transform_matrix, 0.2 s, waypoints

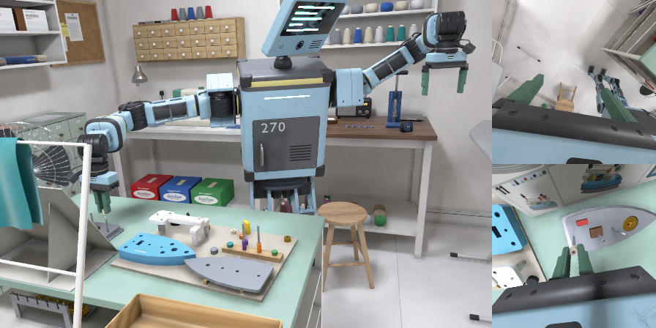R 402 -638 980, 1 -1 -100, -42 -91 1, 15. L 315 485 1271, 0 0 -100, 0 -100 0, 110. Base. Camera 1521 -241 1460, -95 5 -31, 7 100 -5
right matrix: 0.906 -0.422 0.005 0.402 -0.422 -0.906 -0.009 -0.638 0.009 0.006 -1.000 0.980; gripper: 0.015
left matrix: 1.000 0.003 0.002 0.315 0.003 -1.000 0.000 0.485 0.002 0.000 -1.000 1.271; gripper: 0.110
base: 0.000 0.000 0.000

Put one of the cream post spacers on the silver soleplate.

right matrix: 0.906 -0.423 0.006 0.403 -0.423 -0.906 -0.009 -0.639 0.009 0.005 -1.000 0.976; gripper: 0.000
